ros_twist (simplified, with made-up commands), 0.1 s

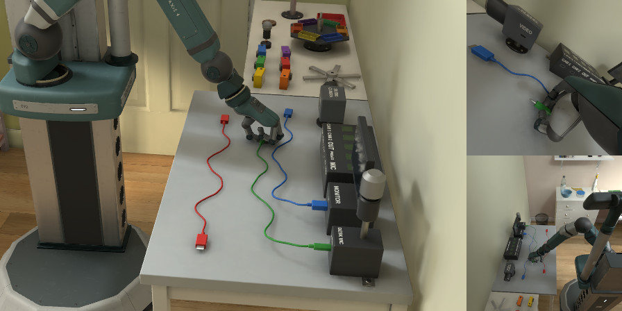R 145 561 -5, -10 3 -99, 32 95 0, 2, tips 17 34 106, 18 58 108, 6 44 68. Base. Camera 1474 515 796, -85 -2 -53, -4 100 3

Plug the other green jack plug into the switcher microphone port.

twist: {linear: {x: 0.004, y: 0.025, z: 0.001}, angular: {x: 0.28, y: 0.51, z: -0.74}}
gripper: {position: 0.000}
thumb: {thumb_x: 0.000, thumb_y: 0.000, thumb_z: 0.000}
index: {index_x: 0.000, index_y: 0.000, index_z: 0.000}
middle: {middle_x: 0.000, middle_y: 0.000, middle_z: 0.000}
cmd_vel: {linear: {x: 0.000, y: 0.000}, angular: {z: 0.00}}
